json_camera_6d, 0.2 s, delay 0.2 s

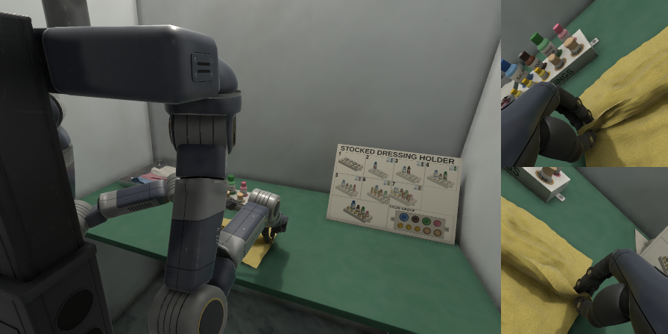R 56 231 825, 0 90 43, 33 -41 85, 0, tips 15 42 123, 24 53 126, 6 58 123, -10 43 56, -22 41 51. L -143 200 889, -1 90 43, -33 40 -85, 0, tips 17 -39 123, 24 -55 125, 6 -54 124, -10 -43 56, -22 -42 51. Base. Camera 541, 3 -93 -36
{"right": {"position": [0.056, 0.231, 0.825], "rotation": [-0.943, -0.143, 0.300, 0.332, -0.406, 0.851], "gripper": 0.000, "thumb": [0.015, 0.042, 0.123], "index": [0.024, 0.053, 0.126], "middle": [0.006, 0.058, 0.123], "ring": [-0.010, 0.043, 0.056], "little": [-0.022, 0.041, 0.051]}, "left": {"position": [-0.143, 0.200, 0.889], "rotation": [0.943, 0.148, -0.297, -0.331, 0.403, -0.853], "gripper": 0.000, "thumb": [0.017, -0.039, 0.123], "index": [0.024, -0.055, 0.125], "middle": [0.006, -0.054, 0.124], "ring": [-0.010, -0.043, 0.056], "little": [-0.022, -0.042, 0.051]}, "base": [0.000, 0.000, 0.000]}

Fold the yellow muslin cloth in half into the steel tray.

{"right": {"position": [0.057, 0.208, 0.817], "rotation": [-0.943, -0.147, 0.298, 0.333, -0.433, 0.838], "gripper": 0.000, "thumb": [0.016, 0.050, 0.120], "index": [0.022, 0.045, 0.123], "middle": [0.006, 0.055, 0.122], "ring": [-0.011, 0.043, 0.056], "little": [-0.021, 0.041, 0.051]}, "left": {"position": [-0.142, 0.178, 0.880], "rotation": [0.944, 0.144, -0.298, -0.331, 0.430, -0.840], "gripper": 0.000, "thumb": [0.017, -0.047, 0.120], "index": [0.023, -0.051, 0.124], "middle": [0.006, -0.050, 0.122], "ring": [-0.010, -0.043, 0.056], "little": [-0.022, -0.042, 0.051]}, "base": [0.000, 0.000, 0.000]}
